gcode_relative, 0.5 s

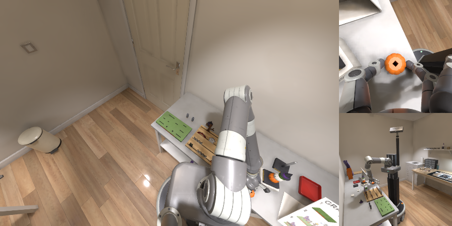R 172 -324 27, -42 -33 -85, -62 78 0, 55, tips 0 -41 176, 30 125 157, 0 37 178, -30 125 157. Base. Camera 10 175 961, 56 14 -81, 25 -97 0

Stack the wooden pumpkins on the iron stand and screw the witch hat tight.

G91 G1 X0.0 Y0.0 Z0.0 A0.0 B0.0 C0.0 S34.8
M100 (thumb) 0.0 12.8 -3.9
M100 (index) 0.0 -7.9 6.2
M100 (middle) 0.0 -21.3 -6.7
M100 (ring) 0.0 -8.5 6.8
